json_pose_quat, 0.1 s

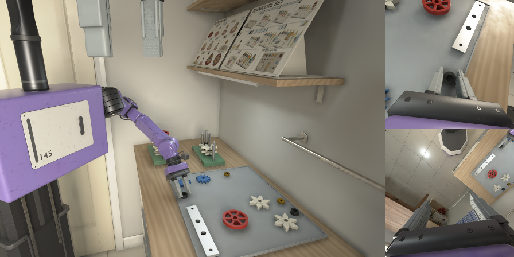R 509 -166 581, 0 0 -100, 0 100 0, 94. L 353 326 28, 53 -36 -77, -56 -83 0, 32. Base. Camera 702 -416 572, -37 88 -30, 92 39 1
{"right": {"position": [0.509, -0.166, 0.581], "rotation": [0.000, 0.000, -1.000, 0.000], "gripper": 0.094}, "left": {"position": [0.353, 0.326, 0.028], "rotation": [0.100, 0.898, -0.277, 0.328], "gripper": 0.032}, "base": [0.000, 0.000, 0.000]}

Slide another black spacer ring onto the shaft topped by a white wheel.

{"left": {"rotation": [0.102, 0.898, -0.277, 0.325], "gripper": 0.000}}
